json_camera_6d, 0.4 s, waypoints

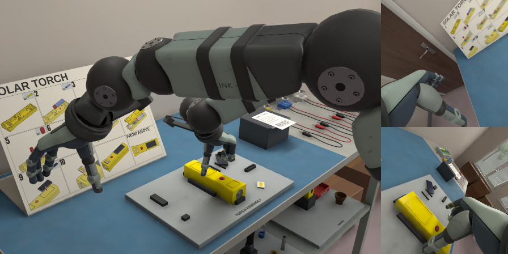R 66 92 1030, -3 90 43, 69 -29 66, 61, tips 12 -10 103, 12 89 104, 5 37 66, -8 34 56. L -188 81 659, -3 90 42, 93 19 -33, 81, tips 13 10 103, 18 -89 104, 3 -89 105, -11 -90 102. Base. Camera 602, 3 -90 -43
{"right": {"position": [0.066, 0.092, 1.030], "rotation": [-0.720, -0.315, 0.618, 0.693, -0.293, 0.658], "gripper": 0.061, "thumb": [0.012, -0.010, 0.103], "index": [0.012, 0.089, 0.104], "middle": [0.005, 0.037, 0.066], "ring": [-0.008, 0.034, 0.056]}, "left": {"position": [-0.188, 0.081, 0.659], "rotation": [0.376, -0.383, 0.844, 0.926, 0.186, -0.329], "gripper": 0.081, "thumb": [0.013, 0.010, 0.103], "index": [0.018, -0.089, 0.104], "middle": [0.003, -0.089, 0.105], "ring": [-0.011, -0.090, 0.102]}, "base": [0.000, 0.000, 0.000]}

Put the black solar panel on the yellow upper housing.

{"right": {"position": [0.066, 0.091, 1.033], "rotation": [-0.708, -0.319, 0.630, 0.706, -0.289, 0.647], "gripper": 0.053, "thumb": [0.012, -0.005, 0.104], "index": [0.013, 0.079, 0.103], "middle": [0.005, 0.036, 0.063], "ring": [-0.008, 0.034, 0.056]}, "left": {"position": [-0.188, 0.082, 0.659], "rotation": [0.376, -0.383, 0.844, 0.926, 0.185, -0.329], "gripper": 0.081, "thumb": [0.013, 0.010, 0.103], "index": [0.018, -0.089, 0.104], "middle": [0.003, -0.089, 0.105], "ring": [-0.011, -0.090, 0.102]}, "base": [0.000, 0.000, 0.000]}
